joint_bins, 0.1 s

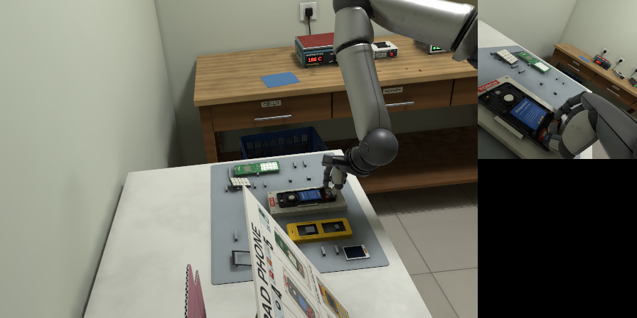R joints 119 42 19 133 57 81 22, 359 -273 840, 35 -7 -93, -20 -98 0, 4, tips 15 27 90, 15 49 92, 6 37 53, -9 36 47. Torso joints 779. Base. Camera 696 491 1418, -16 -85 -50, -97 24 -9

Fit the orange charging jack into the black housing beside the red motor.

132 129 127 131 129 129 127 21 128 126 128 128 129 128 128 128 128 128 128 128 128 128 128 128
